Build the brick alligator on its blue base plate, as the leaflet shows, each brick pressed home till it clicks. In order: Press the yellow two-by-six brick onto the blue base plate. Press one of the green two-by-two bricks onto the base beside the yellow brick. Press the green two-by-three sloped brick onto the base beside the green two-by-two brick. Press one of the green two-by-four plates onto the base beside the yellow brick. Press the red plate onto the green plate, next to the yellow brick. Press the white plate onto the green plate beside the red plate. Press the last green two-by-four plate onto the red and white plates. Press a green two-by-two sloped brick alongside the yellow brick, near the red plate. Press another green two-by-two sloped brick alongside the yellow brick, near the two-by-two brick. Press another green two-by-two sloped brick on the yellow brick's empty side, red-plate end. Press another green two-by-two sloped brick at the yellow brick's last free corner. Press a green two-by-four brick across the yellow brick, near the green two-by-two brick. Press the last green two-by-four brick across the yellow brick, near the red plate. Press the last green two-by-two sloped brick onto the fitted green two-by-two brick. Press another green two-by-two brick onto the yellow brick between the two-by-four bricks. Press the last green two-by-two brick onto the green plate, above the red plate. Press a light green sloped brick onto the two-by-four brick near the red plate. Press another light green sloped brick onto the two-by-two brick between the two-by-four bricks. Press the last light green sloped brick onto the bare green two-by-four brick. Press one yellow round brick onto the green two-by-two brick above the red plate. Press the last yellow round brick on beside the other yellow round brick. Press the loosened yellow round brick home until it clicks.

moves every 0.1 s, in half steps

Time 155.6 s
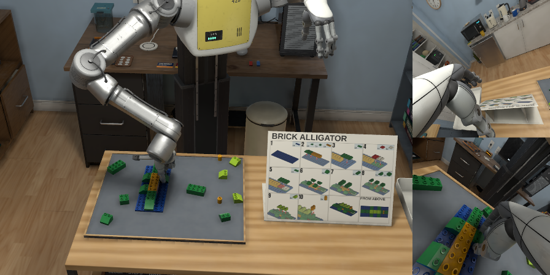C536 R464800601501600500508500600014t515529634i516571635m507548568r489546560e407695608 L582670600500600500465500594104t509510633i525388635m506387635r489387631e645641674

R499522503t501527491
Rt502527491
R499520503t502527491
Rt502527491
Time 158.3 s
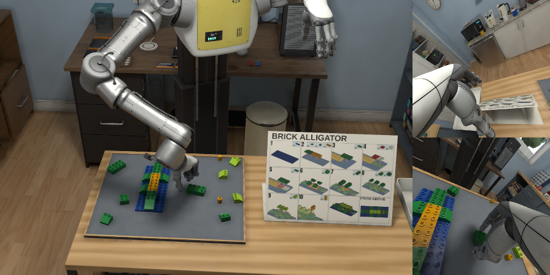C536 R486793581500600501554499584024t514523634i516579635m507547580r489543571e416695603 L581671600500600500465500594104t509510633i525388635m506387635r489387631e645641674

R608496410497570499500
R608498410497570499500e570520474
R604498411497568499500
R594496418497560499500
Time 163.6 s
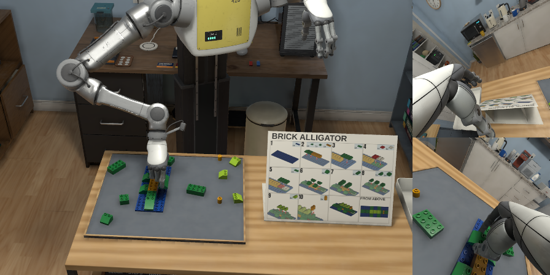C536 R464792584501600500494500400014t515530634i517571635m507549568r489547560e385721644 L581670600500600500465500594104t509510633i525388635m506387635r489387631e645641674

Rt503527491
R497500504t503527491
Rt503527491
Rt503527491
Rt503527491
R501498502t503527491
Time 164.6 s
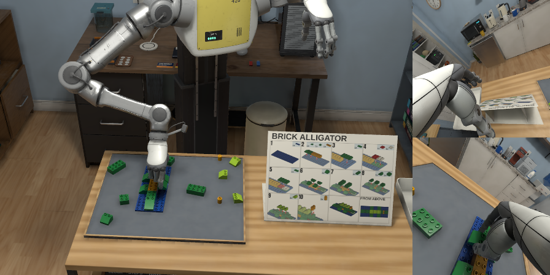C536 R463793585499600499490499400014t515530634i517571635m507549568r489547560e386723645 L581671600500600500465500594104t509510633i525388635m506387635r489387631e645641674

R499518503t503527491
R499516503t503527491
R498510501t503527491
R498506501t502527491
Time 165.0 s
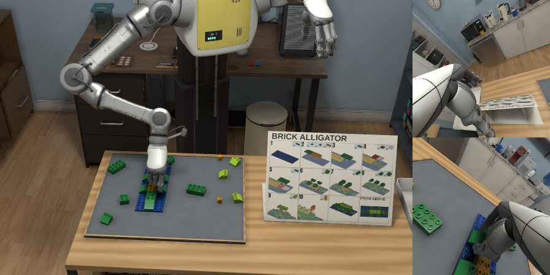C536 R463797584499600499490499401014t515530634i517571635m507549568r489547560e387725646 L581671600500600500465500594104t509510633i525388635m506387635r489387631e645641674

R499506503t502527491
R502508504t502527491
R501504502t502527491
Rt502527491
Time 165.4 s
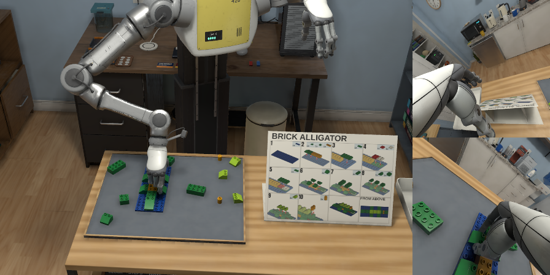C536 R462799584499600499490499401014t515530634i517571635m507549568r489547560e387726646 L581670600500600500465500594104t509510633i525388635m506387635r489387631e645641674

Rt502527491
Rt502527491
Rt502527491
R501498502t502527491
R501496502t502527491
R500496500500498500500t502527491
R500498500t502527491
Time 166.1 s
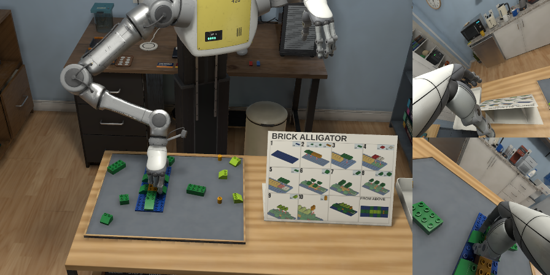C536 R462799584499600499491499400014t515530634i517571635m507549568r489547560e387726646 L581671600500600500465500594104t509510633i525388635m506387635r489387631e645641674

R501500502t502527491
R502504504t502527490
R502510504t502527491
R501516502t502527491
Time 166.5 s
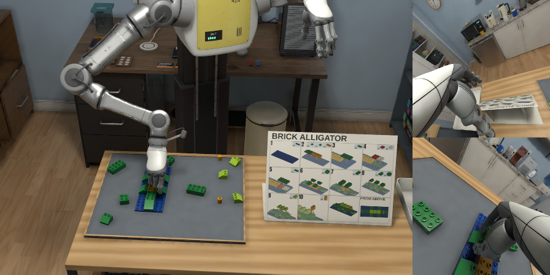C536 R462799584499600499491499400014t515530634i516571635m507549568r489547560e387726646 L581670600500600500465500594104t509510633i525388635m506387635r489387631e645641674

R499520503t502527491
R502520504t502527491
R502522504t503527491
Rt503527491
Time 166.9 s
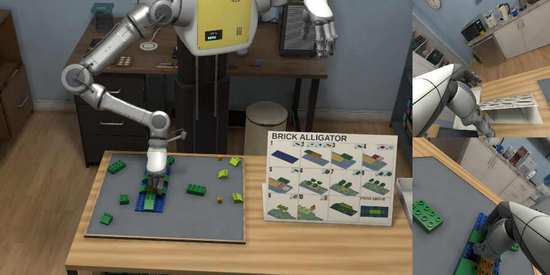C536 R462800584499600498491498400014t515530634i516571635m507549568r489547560e387727647 L582670601500600500465500594104t509510633i525388635m506387635r489387631e645641674

Rt503527491
Rt503527491
R500518504t503527491
R500510504t503527491
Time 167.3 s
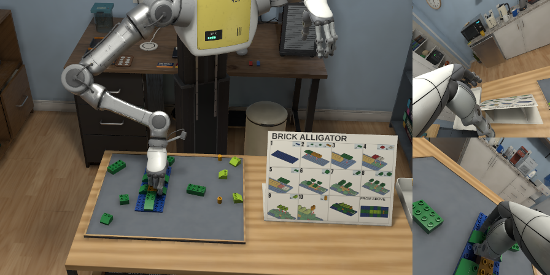C536 R462800584499600498491498400014t515529634i516571635m507549568r489547560e387727647 L582671601500600500465500594104t509510633i525388635m506387635r489387631e645641674

R500500504t502522494i504478493
R500498504t500508498i501491498e500496496
Rt500499500i499500500e502496495
Ri500501500
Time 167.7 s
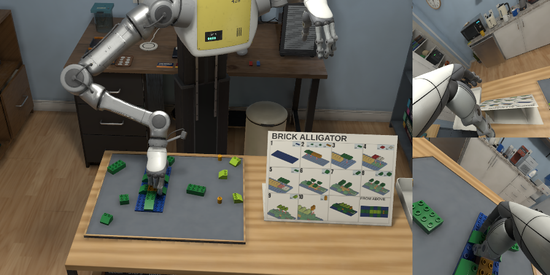C536 R462800584499600499491499400017t515527634i516572635m507549568r489547560e387726646 L582671600500600500465500594104t509510633i525388635m506387635r489387631e645641674

hold
Rt500499500i500500499
Rt500498500i500501500
Rt500497500i500502500
R501496502
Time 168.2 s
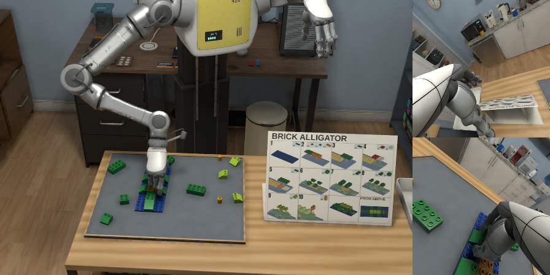C536 R462800584499600499491499400020t514525634i516575635m507549568r489547560e387726646 L581670600500600500465500594104t509510633i525388635m506387635r489387631e645641674

R501484502
R501470502t500498500i500501500m500499504r500498504
R505470502500502500500t500497500i500503500m500499506r500499506
R515480504500504500500m500500506r500499506
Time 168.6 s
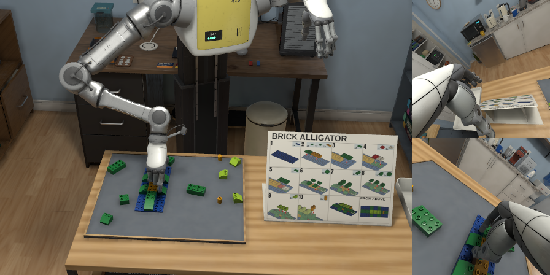C536 R463795584499600499490499401023t514523634i516577635m507547573r489545565e386724646 L581670600500600500465500594104t509510633i525388635m506387635r489387631e645641674

R539490504500508500500m500500507r500499506
R564494505500512500500i500501500m500500506r500498505
R588498507500516500500e580566463
R601500508500520500500
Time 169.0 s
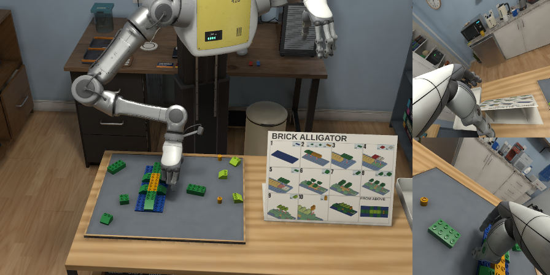C536 R478794585500600499480499402025t514522634i516579635m507547579r489543571e397734641 L581671600500600500465500594104t509510633i525388635m506387635r489387631e645641674

R596498508500518500500m499500501
R580498506501516502500
R554498506500510500500
R527500505500504500500
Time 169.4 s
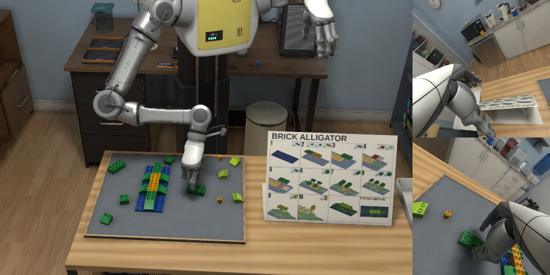C536 R493794586499600499470499405025t514522634i516579635m506547580r489543571e415746636 L582671600500600500465500594104t509510633i525388635m506387635r489387631e645641674

R508500503500502500500e511500490
hold
hold
hold
hold
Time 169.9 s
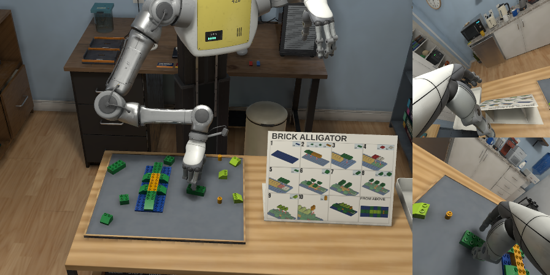C536 R494795586499600500469499405025t514522634i516579635m506547580r489543571e416746635 L582671600500600500465500594104t509510633i525388635m506387635r489387631e645641674

hold
hold
R498498501
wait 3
R499504503500498500500
R498510505502496499500
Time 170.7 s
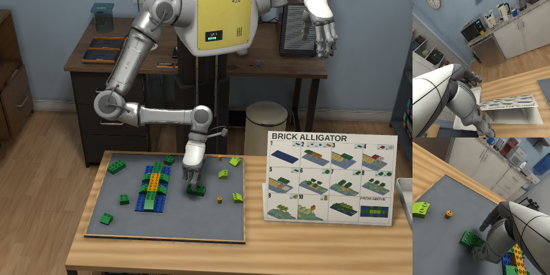C536 R493795586500600500471500404025t514522634i516579635m506547580r489543571e416746635 L582671600500600500465500594104t509510633i525388635m506387635r489387631e645641674

R497518504500496500500
R499522503
R501518502
R501512502
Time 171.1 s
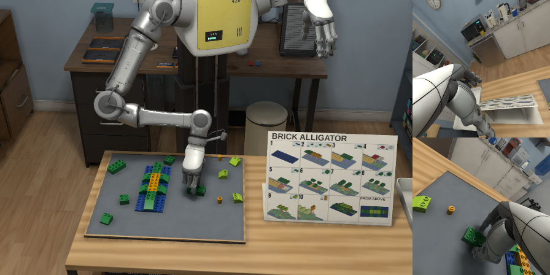C536 R493800586499600500472500404025t514522634i516579635m506547580r489543571e415747637 L582671600500600500465500594104t509510633i525388635m506387635r489387631e645641674

R501508502
R499506503
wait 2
Ri500499500
Rt501504500i500496500
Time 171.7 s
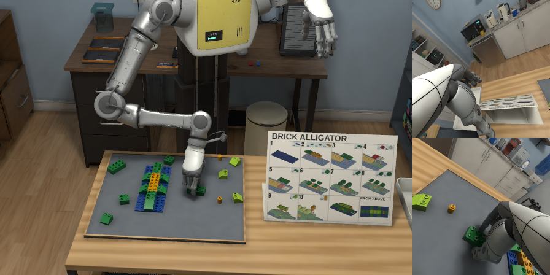C536 R493801586500600500472500404025t514522634i516579635m506547580r489543571e415747637 L582671600500600500465500594104t509510633i525388635m506387635r489387631e645641674

hold
Ri500496500
Rt501503500i500496500
Rt500502501i499496500
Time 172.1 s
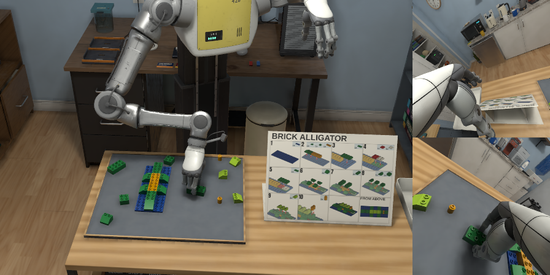C536 R493801586499600500472500404019t515526634i517575635m506547580r489543571e415747637 L582671600500600500465500594104t509510633i525388635m506387635r489387631e645641674

Rt500502501i499496500
Rt501503500i500498500
Rt501505500i500501500
Rt501510498i502490498m500500499r500500499
Rt502520494i503479493m500500497r500500497
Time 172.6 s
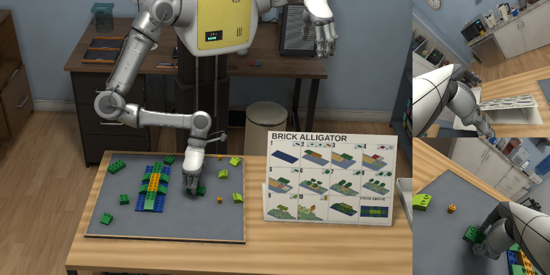C536 R493801586499600500472500404016t515529634i516574636m506547580r489543571e415747637 L582671600500600500465500594104t509510633i525388635m506387635r489387631e645641674

Rt503527491i505470489
R501496502t502527490i504471489m500500497r500500497
R496484502t503527491m500500497r500500497
R487470501500498500500t503527490m501500497r500500497
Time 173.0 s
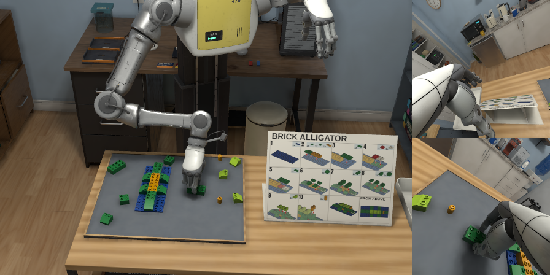C536 R493800586499600500472500404013t515530634i516571635m506547575r489543567e415747637 L582671600500600500465500594104t509510633i525388635m506387635r489387631e645641674

R465456501500494500500t503527490m500500497r500500497e458468495
R440452499500490500500t503528490i505473490m500500497r500501497e434450500
R420468500502488499500t503527490m500500497r500501497e416440513
R409486499500486500500t503527491m500500497e411434527
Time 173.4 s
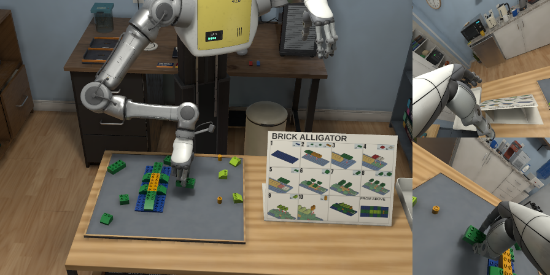C536 R481792586500600500478500402013t515530634i518571635m507547572r489544563e402738638 L582671600500600500465500594104t509510633i525388635m506387635r489387631e645641674

R404496499500484500500t503527491m500500497r500501498e412428533
R406498498500486500500t503527491m500501497e419424534
R418498499500488500500t503527491r500501499e434428529
R431498499500490500500t503527491r500502499
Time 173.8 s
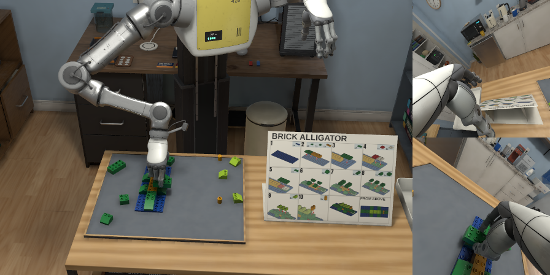C536 R461791585500600500489500401014t515530634i518571635m507548568r489545561e384721645 L581670600500600500465500594104t509510633i525388635m506387635r489387631e645641674

R456500501500494500500t503527491
R478502501500496500500t504527491
Rt504527491
R499500503t504527491
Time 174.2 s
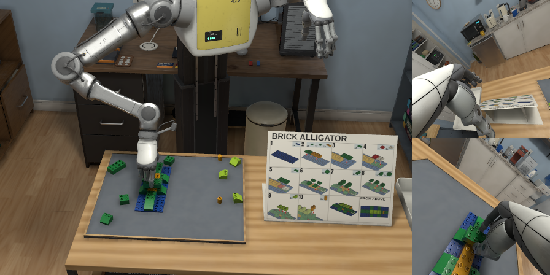C536 R455792585500600500493500400014t515530634i518571635m507548568r489547560e380716648 L581671600500600500465500594104t509510633i525388635m506387635r489387631e645641674

Rt504527491
Rt504527491
Rt504527491
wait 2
R504496503
hold
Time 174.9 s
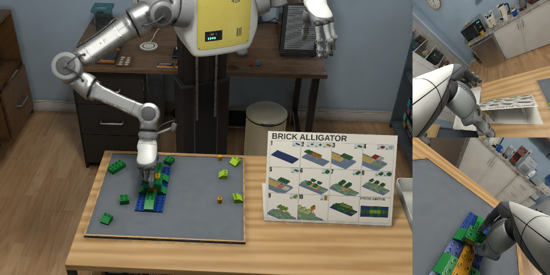C536 R455792585500600500492500400014t515530634i518571635m507548568r489547560e380716648 L581671600500600500465500594104t509510633i525388635m506387635r489387631e645641674

hold
hold
R499502503498506501500
R496504502496510500500
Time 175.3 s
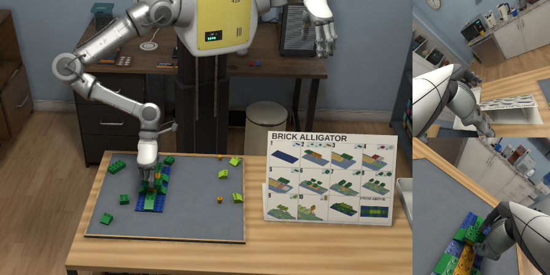C536 R455792585500600500490500401014t515530634i518571635m507548568r489547560e380717648 L581671600500600500465500594104t509510633i525388635m506387635r489387631e645641674

R498504501
R501506502498502501500
R501506502
R501506502
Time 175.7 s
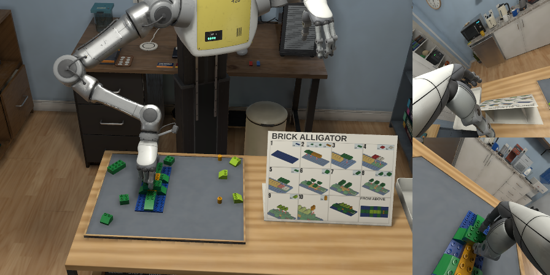C536 R454794585499600498488498401014t515530634i518571635m507548568r489547560e381719649 L581671600500600500465500594104t509510633i525388635m506387635r489387631e645641674

R501504502
hold
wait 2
R501504502
R501506502t506528491
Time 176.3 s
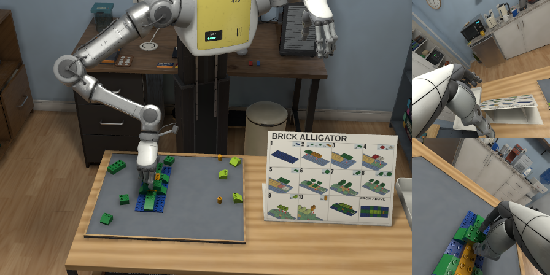C536 R455794585499600498488498401014t515530634i518571635m507548568r489547560e381719649 L581671600500600500465500594104t509510633i525388635m506387635r489387631e645641674

R501508502
R501510502
R501514502t507528490
R501516502t507528490
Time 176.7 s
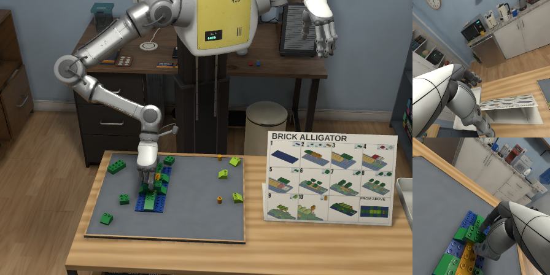C536 R455794585499600498488498401014t515530634i518571635m507548568r489547560e381720649 L582670601500600500465500594104t509510633i525388635m506387635r489387631e645641674

Rt507528490
Rt503527491
Rt503527491
Rt503528491
Rt503528491
R499506503t503528491
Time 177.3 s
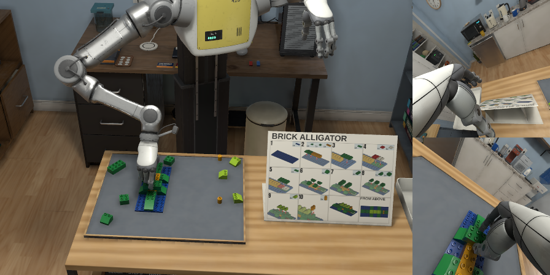C536 R455794585499600498488498401014t515530634i518571635m507548568r489547560e381720649 L582671601500600500465500594104t509510633i525388635m506387635r489387631e645641674

R499498503t502521494i502479493
Rt500507498i500493498
Rt500500499i500501500
Rt500500499
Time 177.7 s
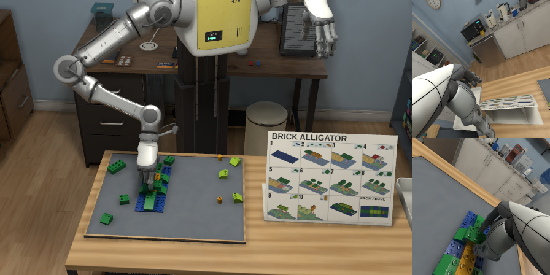C536 R455794585499600498488498401017t515528633i518572635m507548568r489547560e381720649 L582671600500600500465500594104t509510633i525388635m506387635r489387631e645641674

Rt500501500
R501498502t500500501i500501500
R501496502t499498500i500502500
R501484502i500502500
R501474502t500498500
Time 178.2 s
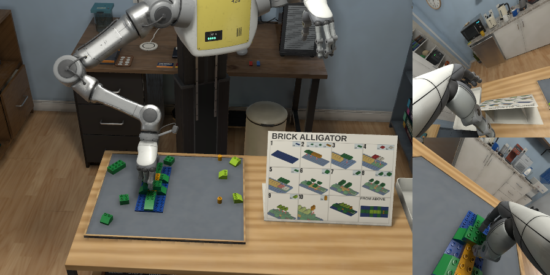C536 R454793585499600498488498401019t515526634i518575635m507548568r489547560e381719649 L581671600500600500465500594104t509510633i525388635m506387635r489387631e645641674

R504474503502500499500m500499504r500498504
R505480502t500501500i498500500m500499513r500496511
R503484501502500499500t501504500i499497500m500499512
R501488502i499497500r500499507e500490491
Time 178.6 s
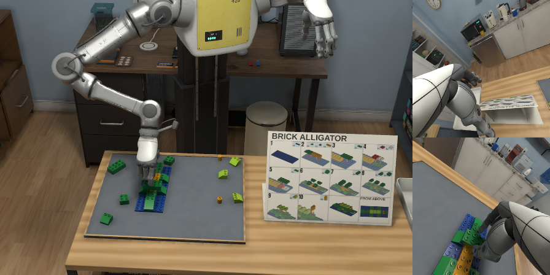C536 R455789585500600500488500401018t515526634i517575635m507547578r489543569e380716648 L581670600500600500465500594104t509510633i525388635m506387635r489387631e645641674

Rt501504500i500496500e501494493
Rt500503500i499496500
R501500502i500496500
Rt500503500i500495500
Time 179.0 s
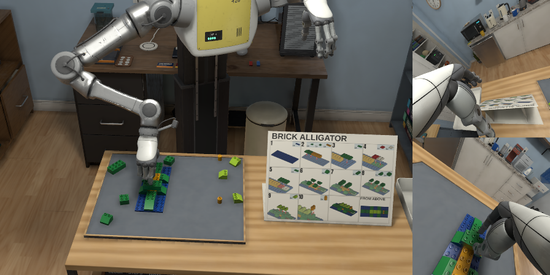C536 R455788585500600500488500401012t515530634i516571635m507547580r489543572e380715648 L581671600500600500465500594104t509510633i525388635m506387635r489387631e645641674

R502500504i500495500
R502500504t500503500i500495500
R501502502t501503500i501495500
R501502502i501495500
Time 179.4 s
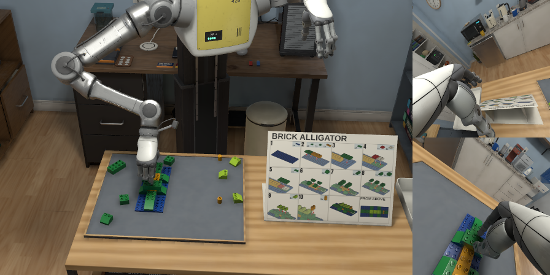C536 R455789585500600500488500401006t516534634i517564636m507547580r489543572e380716648 L581671600500600500465500594104t509510633i525388635m506387635r489387631e645641674

Rt501503500i501495500
R502502504t500503500i500495500
Rt500503501i500495500
R501502502t500503501i500495500
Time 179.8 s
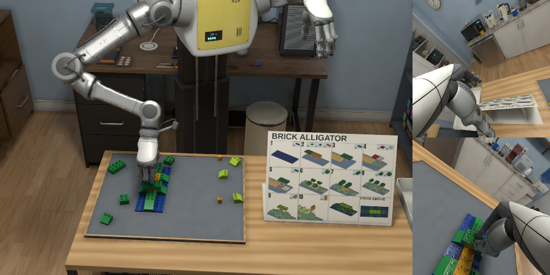C536 R455790585500600500488500401000t516537634i517559636m507547580r489543572e380716648 L581671600500600500465500594104t509510633i525388635m506387635r489387631e645641674

R499504503t501504500i500500499
R499506503t501506500
R502516504t501506500i500502500
R502528504t500505499i501493498
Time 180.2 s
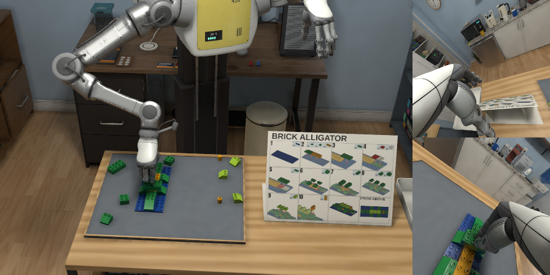C536 R455790584500600499488499401000t517541635i518556636m507547580r489543572e381717648 L581670600500600500465500594104t509510633i525388635m506387635r489387631e645641674

R501536506t501514494i503481493m500500497r500500497
R500540504t503525489i506472487
R500540504t503528487i506468483m500500496r500500497
R500538504t503528487i505467483m500500497r500500497
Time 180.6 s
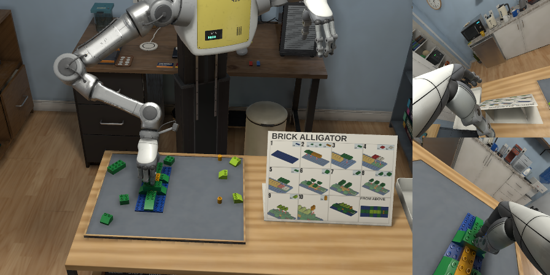C536 R455791584500600498487498401000t517541634i518556636m507547577r489543569e381719649 L582670601500600500465500594104t509510633i525388635m506387635r489387631e645641674

R500524504t503528488m500500497r500500497
R499508507t503529488m500500497r500500497e501498497
R501492506t503529488m500500497r500500497e497490495
R499476507t503528488i506469484m500500497e496484495
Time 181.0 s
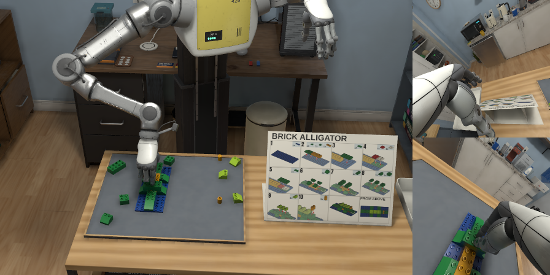C536 R455791584500600500488500401000t517540634i518555636m507547573r489544565e381717648 L582671600500600500465500594104t509510633i525388635m506387635r489387631e645641674

R494466507t502520492i504479490m500500501r500500501e492476497
R490468507t500506497i500498497m500500505r500500505e490474498
R487476506t499496500i498510500m500500507r500499506
R486484504t499495499i498514500m500500506r500500505
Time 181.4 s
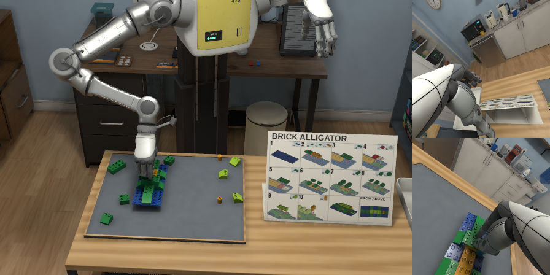C536 R453785585500600500488500401000t517539634i518557635m507547577r489543568e378712648 L581670601500600500465500594104t509510633i525388635m506387635r489387631e645641674

R492492502t499494500i498513501m500500502
Ri499506500m500500501
R501498502t500499500i500501500
Ri500499500
Rt500498500i500502500
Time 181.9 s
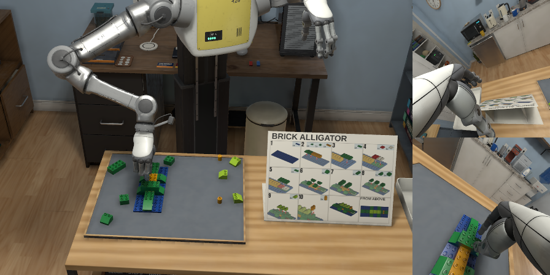C536 R452785585500600500488500401008t516533634i517568635m507547580r489543571e377710649 L581670600500600500465500594104t509510633i525388635m506387635r489387631e645641674

Rt499494500i500506500
Rt499491500i500509500
Rt499491500i500509500
hold
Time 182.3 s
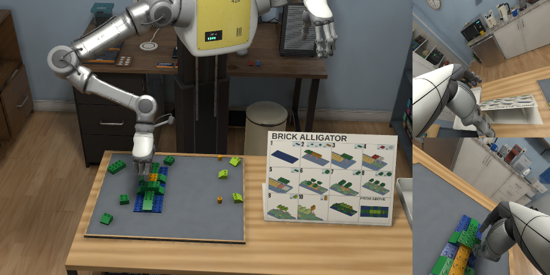C536 R452785585500600500488500401021t514525634i517576635m507547580r489543571e377710649 L581670600500600500465500594104t509510633i525388635m506387635r489387631e645641674

hold
R502500504
R506510504500494500500
R510522502501488502500
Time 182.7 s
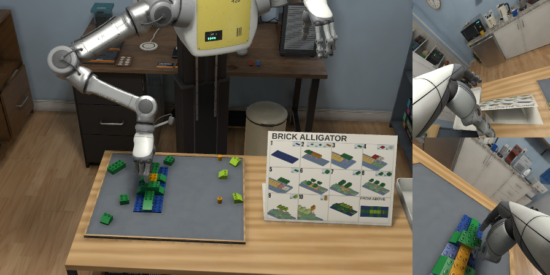C536 R452786585500600500489500401024t514522634i517579635m507547580r489543571e378711649 L581670600500600500465500594104t509510633i525388635m506387635r489387631e645641674

R508528503
R503526501
R501520502
R502514504
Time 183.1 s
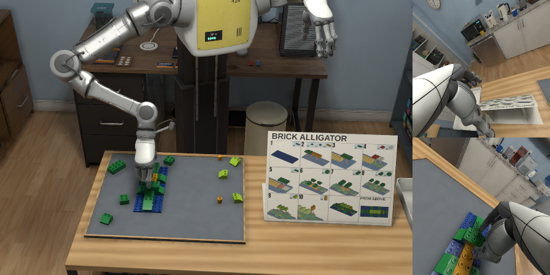C536 R453791585499600500493500400024t514522634i517579635m507547580r489543571e379715649 L581671600500600500465500594104t509510633i525388635m506387635r489387631e645641674

R502510504
R501506502
hold
hold
